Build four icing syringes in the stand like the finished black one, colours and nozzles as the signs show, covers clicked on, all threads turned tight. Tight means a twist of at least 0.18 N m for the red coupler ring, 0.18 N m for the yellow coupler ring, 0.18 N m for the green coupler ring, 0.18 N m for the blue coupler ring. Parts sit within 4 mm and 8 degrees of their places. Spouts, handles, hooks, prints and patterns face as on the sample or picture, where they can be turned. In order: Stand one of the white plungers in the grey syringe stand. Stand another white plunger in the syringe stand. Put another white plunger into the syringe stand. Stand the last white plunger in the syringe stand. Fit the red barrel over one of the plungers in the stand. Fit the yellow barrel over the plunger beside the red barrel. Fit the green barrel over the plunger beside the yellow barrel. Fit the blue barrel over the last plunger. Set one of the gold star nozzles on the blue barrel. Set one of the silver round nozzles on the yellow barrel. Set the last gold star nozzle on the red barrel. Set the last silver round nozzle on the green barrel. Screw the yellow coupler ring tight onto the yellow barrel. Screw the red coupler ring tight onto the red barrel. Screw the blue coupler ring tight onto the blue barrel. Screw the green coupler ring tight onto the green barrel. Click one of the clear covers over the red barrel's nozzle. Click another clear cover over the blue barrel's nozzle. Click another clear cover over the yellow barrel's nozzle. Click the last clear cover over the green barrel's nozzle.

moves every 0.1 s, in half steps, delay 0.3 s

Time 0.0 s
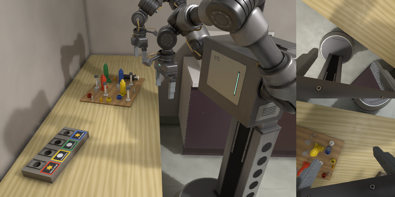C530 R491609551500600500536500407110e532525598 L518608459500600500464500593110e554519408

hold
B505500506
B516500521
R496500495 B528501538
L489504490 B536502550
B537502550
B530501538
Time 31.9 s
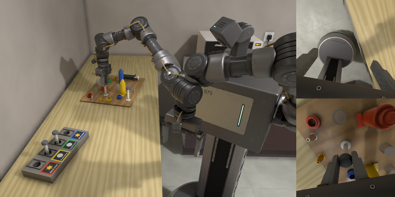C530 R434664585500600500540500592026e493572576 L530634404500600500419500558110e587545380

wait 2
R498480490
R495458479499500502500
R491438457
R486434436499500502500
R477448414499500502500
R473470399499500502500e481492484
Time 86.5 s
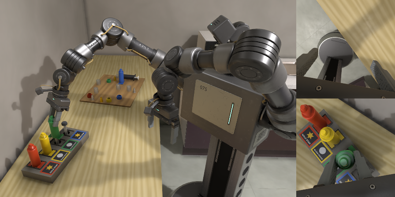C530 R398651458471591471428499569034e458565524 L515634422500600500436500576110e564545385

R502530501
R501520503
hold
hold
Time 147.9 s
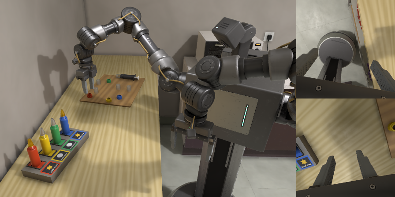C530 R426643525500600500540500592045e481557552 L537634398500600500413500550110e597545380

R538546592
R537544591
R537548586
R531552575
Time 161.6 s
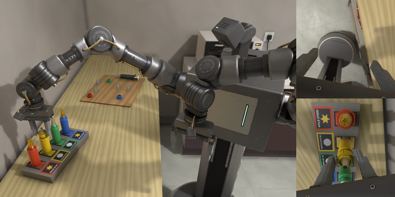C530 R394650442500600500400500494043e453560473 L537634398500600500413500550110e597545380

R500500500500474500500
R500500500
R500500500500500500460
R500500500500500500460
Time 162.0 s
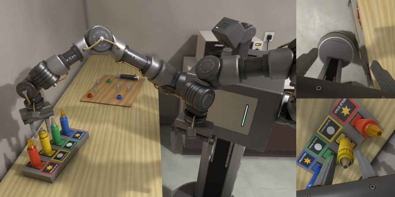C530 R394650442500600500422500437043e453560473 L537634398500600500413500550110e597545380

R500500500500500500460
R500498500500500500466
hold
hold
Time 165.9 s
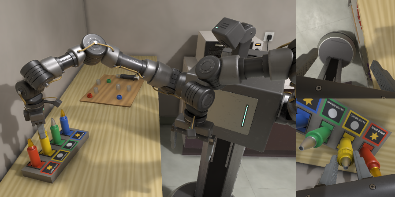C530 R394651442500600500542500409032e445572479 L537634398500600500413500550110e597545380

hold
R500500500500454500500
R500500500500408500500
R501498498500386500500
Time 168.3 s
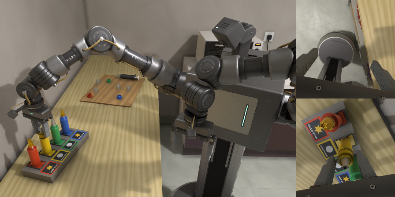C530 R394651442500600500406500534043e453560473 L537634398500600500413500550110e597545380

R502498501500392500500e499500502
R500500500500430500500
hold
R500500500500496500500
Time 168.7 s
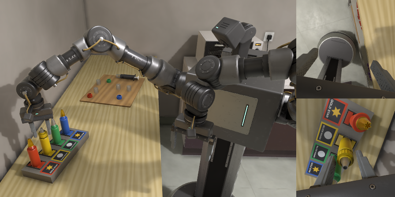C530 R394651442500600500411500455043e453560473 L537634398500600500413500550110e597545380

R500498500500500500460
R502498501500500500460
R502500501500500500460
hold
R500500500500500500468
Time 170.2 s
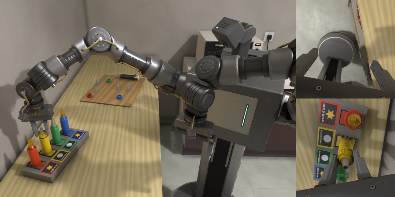C530 R394651442500600500400500494032e452562475 L537634398500600500413500550110e597545380

R500500500500616500500e485526512
R500500500500614500500
R500500500500614500500
R501500498500614500500
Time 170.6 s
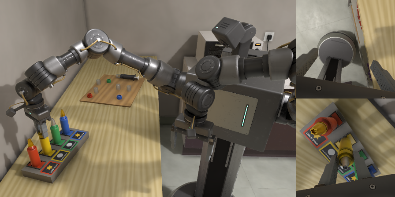C530 R394651442500600500428500570032e449566477 L537634398500600500413500550110e597545380

R501500498500614500500
R500500500499614502500
R500500500499614502500e497504505
R500500500500614500500e502498501
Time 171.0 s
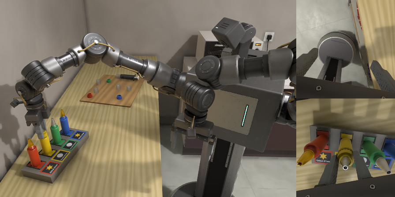C530 R394651442500600500503500600032e446570478 L537634398500600500413500550110e597545380

R501500498500616500500e501498498
R499500497500616500500
R498500499500614500500e502500501
R500500500497614501500e501494503
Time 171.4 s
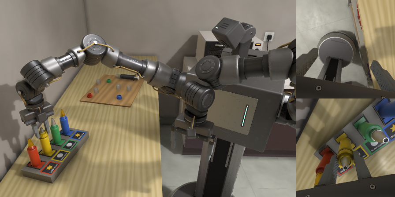C530 R394651442500600500575500566032e445572479 L537634398500600500413500550110e597545380

R500500500499616502500e502494505
R500500500500616500500
R498500499500616500500e500502500
R500500500500614500500e502498501
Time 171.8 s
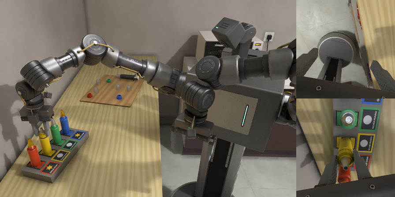C530 R394651442500600500600500490032e445572479 L537634398500600500413500550110e597545380

R500500500499608502500e501496503
R500500500499570502500
hold
hold
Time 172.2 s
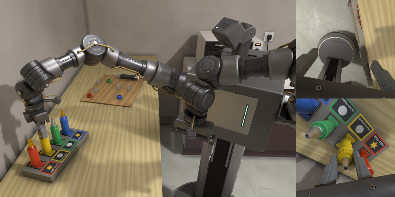C530 R394651442500600500560500420032e445572478 L537634398500600500413500550110e597545380

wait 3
R498500499
hold
hold
R498500499500502500511
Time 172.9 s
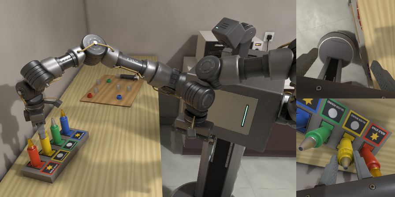C530 R394651442500600500542500409032e445572479 L537634398500600500413500550110e597545380

hold
R498500499499500502500
hold
hold
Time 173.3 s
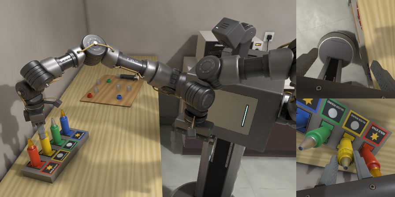C530 R394651442500600500542500409032e445572478 L537634398500600500413500550110e597545380

hold
hold
R501500498500454500500
R500500500500408500500
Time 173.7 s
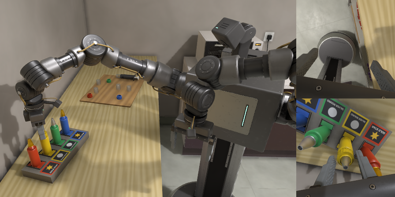C530 R394651442499600500542500409043e445572479 L537634398500600500413500550110e597545380

R502500501500386500500
R502498501500386500500
R502498501500386500500
R500500500502386501500
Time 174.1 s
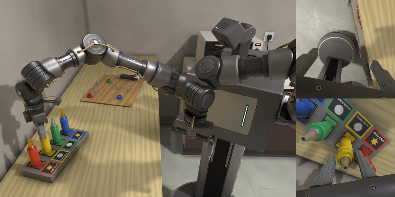C530 R394651442500600500568500427043e446571479 L537634398500600500413500550110e597545380

R500500500502386501500
R501498498500386500500
R502500501500386500500
R500500500500386500500
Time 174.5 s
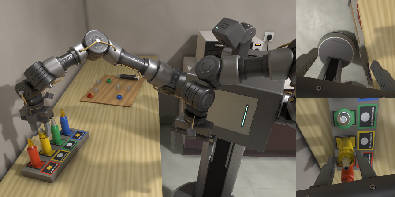C530 R394651442500600500600500500043e449567477 L537634398500600500413500550110e597545380

R500500500500384500500
R500498500500386500500
R502498501498386499500e505490498
R502498501497384501500e500496504
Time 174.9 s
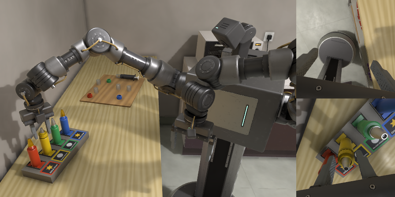C530 R394651442500600500567500574043e451563474 L537634398500600500413500550110e597545380

R500500500499384502500e498502504
R500502500500386500500
R501500498500386500500e501500498
R500498500500386500500e499500502
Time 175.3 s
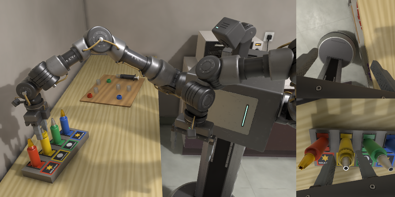C530 R394651442500600500491500600043e453561473 L537634398500600500413500550110e597545380

R500498500500386500500e499500502
R499500502500386500500e500498500
R500500500500384500500e500500500
R500500500500384500500e500500500
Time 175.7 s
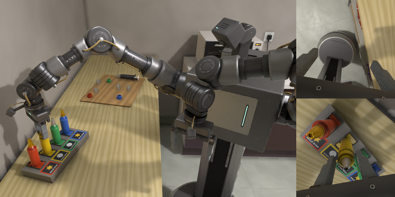C530 R394651442500600500421500561043e453561473 L537634398500600500413500550110e597545380

R501500498500384500500e502500501
R502500501500392500500
R502500501500432500500e502500501
R500498500500474500500
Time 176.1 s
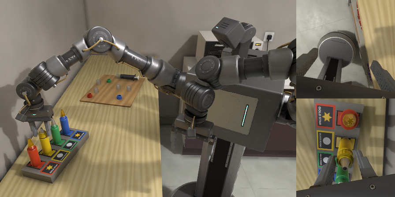C530 R394651442500600500401500484043e453561473 L537634398500600500413500550110e597545380

hold
R500500500500500500460
R500500500500500500460
R502500501500500500460
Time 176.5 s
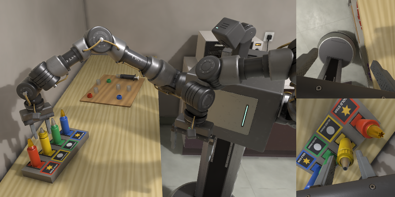C530 R394651442500600500422500437043e453561473 L537634398500600500413500550110e597545380

hold
R500500500500500500490
R500500500500500500490
R500500500500500500490
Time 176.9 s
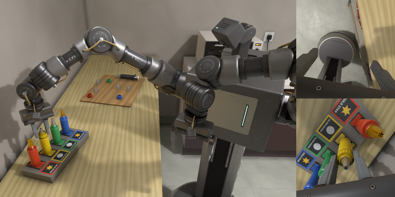C530 R394651442500600500422500437032e453561473 L537634398500600500413500550110e597545380

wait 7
R500500500500546500500
R500500500500592500500
R500500500500614500500
R501500498500614500500
R501500498500616500500
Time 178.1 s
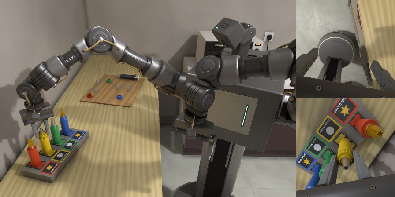C530 R394651442500600500416500446032e453561473 L537634398500600500413500550110e597545380

R501500498497614501500
R501500498497614501500
R501500498498614499500
R501500498498614499500e482526509
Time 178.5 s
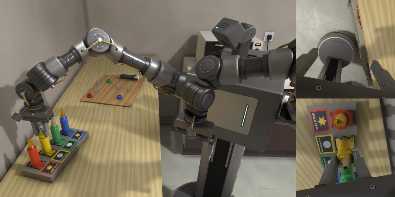C530 R394651442500600501403500525032e450564475 L537634398500600500413500550110e597545380

R501500498500614500500
R501500498498614499500
R498500499497614501500
R499500497497614501500
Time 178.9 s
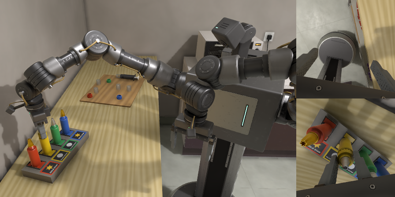C530 R394651442500600500453500588032e448568478 L537634398500600500413500550110e597545380

R499500497497614501500e496504503
R499500497499614502500e502496501
R499500497499614502500
R499500497497614501500e496502503
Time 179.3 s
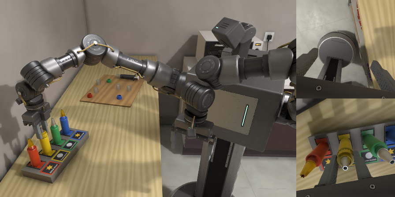C530 R394651442500600500532500595032e445573479 L537634398500600500413500550110e597545380

R498500499497614501500e500496504
R499500497497616501500e500496504
R498498499499612502500
R498498499499596502500e501498503
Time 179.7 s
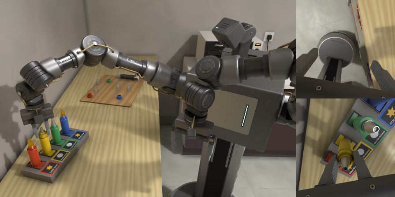C530 R394652442500600501591500541032e445573478 L537634398500600500413500550110e597545380

R498500499499578502500
R498500499499560502500
R498500499499544502500e501496503
R498500499500532500500
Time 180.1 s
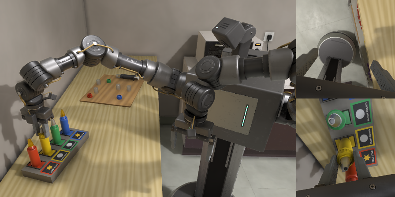C530 R394652442501600500594499465032e445573478 L537634398500600500413500550110e597545380

R499500502500526500500
R499500502500518500500
R500500500500512500500
R500500500500508500500
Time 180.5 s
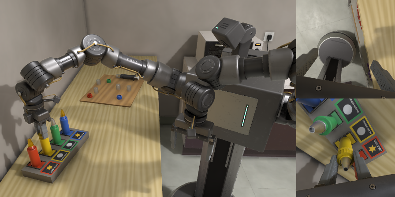C530 R394652441500600500577500437032e445572479 L537634398500600500413500550110e597545380

R500500500500508500500
hold
R500500500500506500500
hold
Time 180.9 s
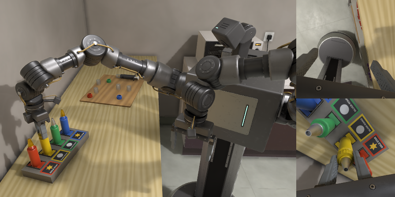C530 R394652441500600500572500431032e445573479 L537634398500600500413500550110e597545380

hold
R500500500502504501513
hold
hold
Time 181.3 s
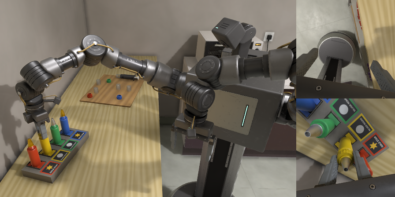C530 R394652442500600500571500429032e445573479 L537634398500600500413500550110e597545380

R500498500
hold
hold
hold
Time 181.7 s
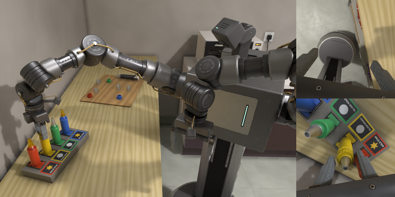C530 R394652442500600500570500428045e445573479 L537634398500600500413500550110e597545380

R502476501
R501450503
R503422513500498500500e527452491
R506414528500494500500e531444505
R508426563500488500500e528442541
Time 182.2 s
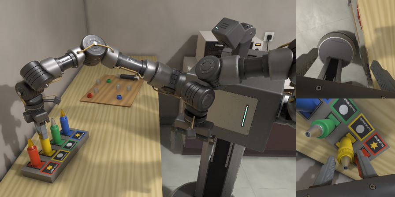C530 R394650442500600500570500428045e446572478 L537634398500600500413500550110e597545380

R511454596500482500500e522452579
R514478617500478500500
R515492620501478498500
R514498617501478498500e519482595
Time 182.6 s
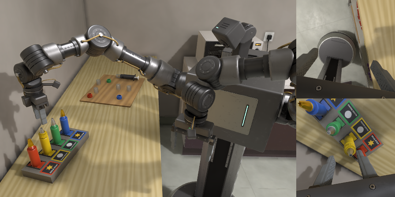C530 R395634448499600500573501431045e451561481 L538634398500600500413500550110e597545380

R515500616501478498500e527482588
R517504616502478501500e528488586
R517512616502478501500
R514528613502478501500
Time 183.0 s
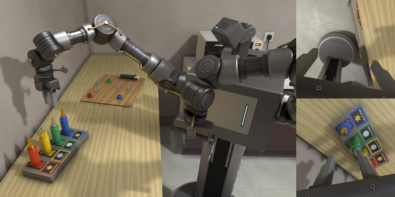C530 R397631472500600499583500444045e454556502 L537634398500600500413500550110e597545380

R513542610501478498500
R512548607501480498500
R513548606502480501500
R515548607502480501500
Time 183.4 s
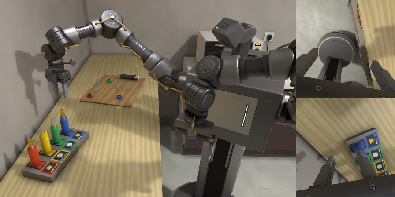C530 R400634496499600499591500458045e460556521 L537634398500600500413500550110e597545380

R514546608502480501500
R512548607502480501500
R513548606503480499500
R511548605501480498500
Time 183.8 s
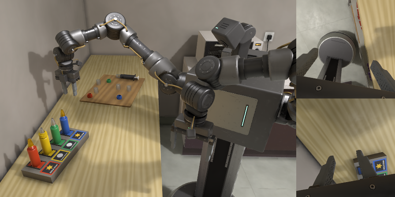C530 R403644519500600499596500472045e463561536 L537634398500600500413500550110e597545380

R512546607500480500500
R512548607502480501500
R513548606502480501500
R513546601502480501500
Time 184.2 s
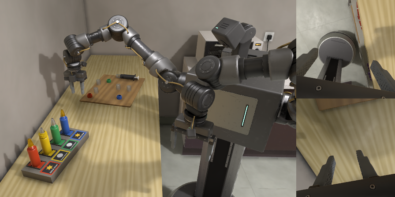C530 R405655541501600500599499486045e466566545 L537634398500600500413500550110e597545380

R513544597502482501500
R510538582502484501500
R508532563500488500500
R506522541500492500500
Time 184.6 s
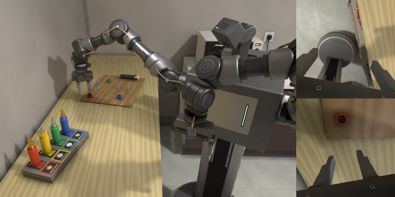C530 R408665563500600500600500501045e468572552 L537634398500600500413500550110e597545380

R504512522502496501500
R502504510502498501500
hold
hold
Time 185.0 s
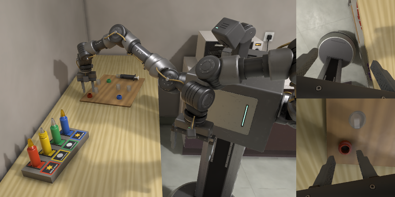C530 R410672577501600499599500510045e467578554 L537634398500600500413500550110e597545380

hold
R500514500
R500526500
R501534498
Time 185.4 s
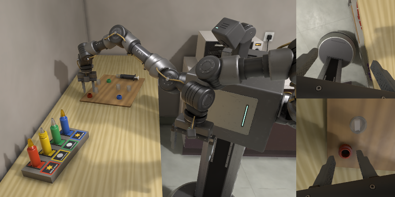C530 R410673578500600500599500511045e467578555 L537634398500600500413500550110e597545380

R500530500
R500524500
R501514498
R501506498
